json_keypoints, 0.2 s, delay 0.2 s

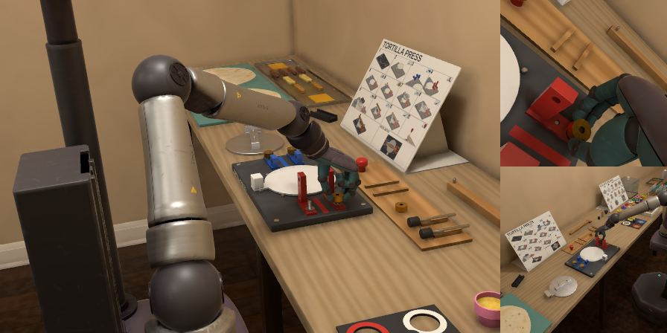R 465 401 51, -2 0 -100, 100 8 -2, 18, tips 15 31 124, 24 64 125, 6 63 125, -10 40 61, -21 40 55. Base. Camera -12 -822 682, 20 90 -39, 97 -25 -7
{"arm": {"points": [467.1, 401.1, 171.1, 446.1, 399.7, 51.4, 484.3, 402.8, 50.8], "thumb": [14.9, 30.6, 123.9], "index": [23.8, 64.3, 124.7], "middle": [5.7, 63.5, 124.6], "ring": [-9.8, 39.9, 60.5], "little": [-20.7, 39.7, 54.8]}, "base": [0.0, 0.0, 0.000]}

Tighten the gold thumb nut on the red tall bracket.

{"arm": {"points": [466.7, 401.1, 172.5, 457.4, 409.9, 52.6, 474.8, 393.1, 52.5], "thumb": [16.1, 42.5, 119.9], "index": [22.8, 58.5, 123.4], "middle": [6.0, 57.8, 122.9], "ring": [-9.9, 40.4, 58.2], "little": [-20.8, 39.7, 52.8]}}
